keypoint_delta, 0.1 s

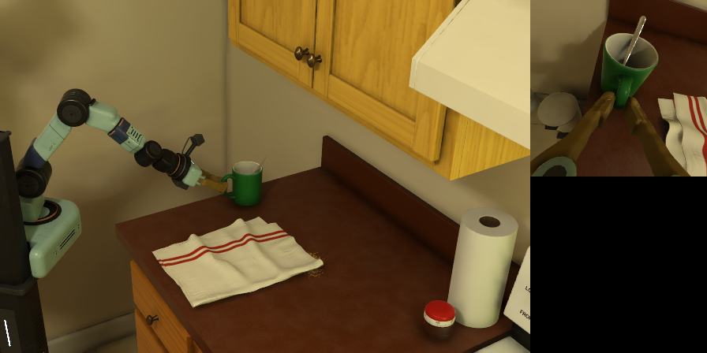R -102 983 1701, 74 57 35, 43 -1 -90, 13. Camera 1962, 1 49 87, 100 -2 0

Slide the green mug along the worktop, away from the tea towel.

R528499523507498488496498512
